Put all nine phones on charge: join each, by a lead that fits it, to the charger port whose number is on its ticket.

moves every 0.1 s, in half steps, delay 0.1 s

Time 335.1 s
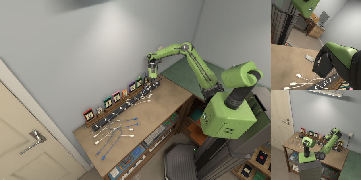C546 R537705469490598484509485402000t517538606i519551608m506545563r490543556e595631476

R503382485492490533500t502517490i503485489
R503380485497490537500t503519488i504483487
R504382483500490539500t503520486i504482485
R501384484505492539500t503521485i504481484
R498384484509496540500
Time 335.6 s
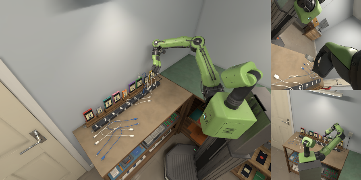C546 R536674465462590477523485404000t518539606i519551608m506545563r490543556e611622476

R496384485512498542500
R496384485516500545500
R495386487517504546500
R493388488519506547500
R495388487522508546500
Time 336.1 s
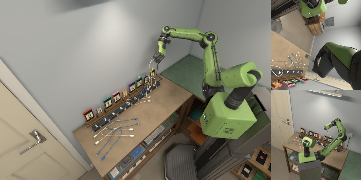C546 R534644462431572486526507404000t518539606i519551608m506545563r490543556e625614471

R495394482524508543500
R499420477521506533500
R500450478516502523500
R499478487508500513500
R498492496t503518489i504484488r500501500
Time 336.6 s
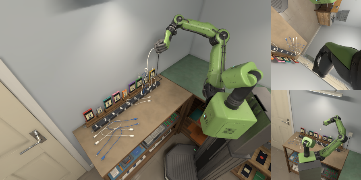C546 R532620458412547501515531406000t518539606i519551608m506545563r490543556e636606464

Rt502513492i503487491m500501499r500501499
R500500500500500500500t501510494i502490494
hold
hold
Ri502490493r500500501
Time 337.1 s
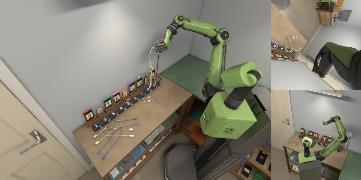C546 R532619458410545502514533407000t517539607i519551608m506546562r490544555e636606463

Rm500499501
hold
hold
hold
hold
